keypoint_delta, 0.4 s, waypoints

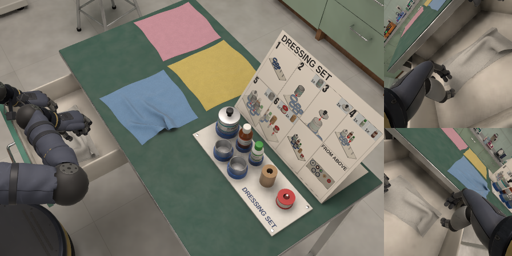R -380 1091 751, 0 100 0, 76 0 64, 33, tips 15 23 124, 24 71 125, 6 71 125, -10 40 66, -22 39 59. L -532 1175 878, 0 100 1, -87 1 -49, 27, tips 15 -26 124, 24 -68 125, 6 -68 125, -10 -40 66, -22 -39 59. Base. Camera 1895, 0 82 58, 100 0 0

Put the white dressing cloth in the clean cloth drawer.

R500500500503500503496500497t500500500i500500500m500500500r500501499l500500499 L498514497497501496504500503t500502500i500499500m500499501r500500501l500500500 B500500500
